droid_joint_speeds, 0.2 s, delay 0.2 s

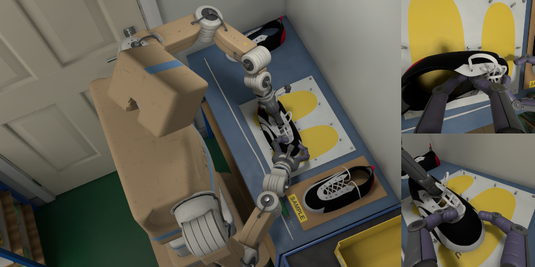R joints 7 11 -40 89 -12 -23 111, 426 8 53, 62 64 -46, 67 -74 -12, 34, tips 0 -26 130, 0 25 130. L joints 67 25 -89 91 -59 -24 -121, 412 107 57, 20 -27 -94, 1 -96 28, 0, tips 0 7 148, 0 -8 148. Torso joints 576. Base. Camera 51 -580 1660, 5 43 -90, 92 -37 -12

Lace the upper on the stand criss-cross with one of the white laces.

[0.00, 0.00, 0.00, -0.01, 0.00, 0.01, 0.00, 0.72, 0.000, 0.000, 0.000, 0.000, 0.000, 0.000, -0.02, 0.18, 0.01, 0.07, 0.13, 0.13, -0.25, 1.00, 0.000, 0.000, 0.000, 0.000, 0.000, 0.000, 0.000, 0.000, 0.000, 0.00]
